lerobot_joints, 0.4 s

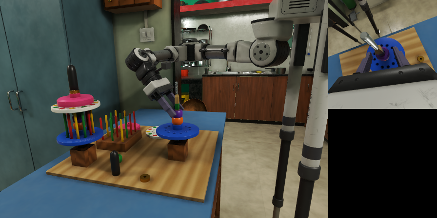R joints 33 92 -93 110 -50 91 -97, 536 192 985, -64 8 -77, 13 99 0, 60. Torso joints 688. Base. Camera 351 862 1172, 31 -92 -25, -95 -31 -4
{"j1.pos": 33.2, "j2.pos": 92.0, "j3.pos": -93.1, "j4.pos": 109.9, "j5.pos": -49.6, "j6.pos": 91.2, "j7.pos": -96.6, "grip.pos": 54, "t1.pos": 687.5, "forward.pos": 0.0, "left.pos": 0.0, "turn_left.pos": 0.0}

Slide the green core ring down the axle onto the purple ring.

{"j1.pos": 33.9, "j2.pos": 97.7, "j3.pos": -85.8, "j4.pos": 108.8, "j5.pos": -41.7, "j6.pos": 93.9, "j7.pos": -92.1, "grip.pos": 54, "t1.pos": 686.5, "forward.pos": 0.0, "left.pos": 0.0, "turn_left.pos": 0.0}
